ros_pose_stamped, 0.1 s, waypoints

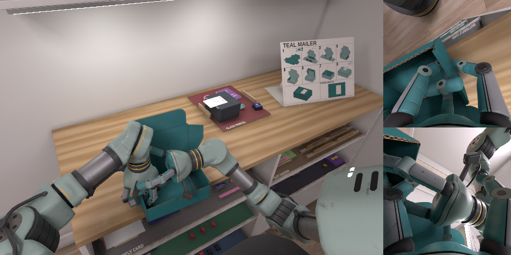R 511 69 137, 9 100 0, 0 0 100, 118, tips 0 -63 147, 60 35 147, -59 34 147. L 511 60 28, 0 0 -100, 1 100 0, 3, tips 0 18 144, 5 0 146, -5 0 146. Base. Camera 67 169 650, 68 -40 -62, -49 -87 3
right_pose: {position: {x: 0.5109, y: 0.0692, z: 0.1367}, orientation: {x: 0.031, y: 0.705, z: 0.708, w: 0.034}}
right_gripper: {position: 0.1177}
right_thumb: {thumb_x: 0.0000, thumb_y: -0.0632, thumb_z: 0.1475}
right_index: {index_x: 0.0597, index_y: 0.0345, index_z: 0.1469}
right_middle: {middle_x: -0.0592, middle_y: 0.0342, middle_z: 0.1471}
left_pose: {position: {x: 0.5108, y: 0.0598, z: 0.0285}, orientation: {x: -0.007, y: -1.000, z: 0.001, w: 0.002}}
left_gripper: {position: 0.0034}
left_thumb: {thumb_x: 0.0000, thumb_y: 0.0185, thumb_z: 0.1438}
left_index: {index_x: 0.0053, index_y: 0.0001, index_z: 0.1462}
left_middle: {middle_x: -0.0053, middle_y: -0.0004, middle_z: 0.1456}
base: {forward: 0.0000, left: 0.0000, turn_left: 0.000}

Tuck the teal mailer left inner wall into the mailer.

right_pose: {position: {x: 0.5114, y: 0.0699, z: 0.1264}, orientation: {x: 0.032, y: 0.706, z: 0.707, w: 0.034}}
right_gripper: {position: 0.1270}
right_thumb: {thumb_x: 0.0000, thumb_y: -0.0773, thumb_z: 0.1445}
right_index: {index_x: 0.0599, index_y: 0.0347, index_z: 0.1468}
right_middle: {middle_x: -0.0594, middle_y: 0.0343, middle_z: 0.1470}
left_pose: {position: {x: 0.5109, y: 0.0596, z: 0.0278}, orientation: {x: -0.005, y: -1.000, z: 0.007, w: 0.000}}
left_gripper: {position: 0.0055}
left_thumb: {thumb_x: 0.0000, thumb_y: 0.0161, thumb_z: 0.1434}
left_index: {index_x: -0.0076, index_y: 0.0040, index_z: 0.1393}
left_middle: {middle_x: 0.0066, middle_y: 0.0036, middle_z: 0.1392}
base: {forward: 0.0001, left: -0.0001, turn_left: 0.000}
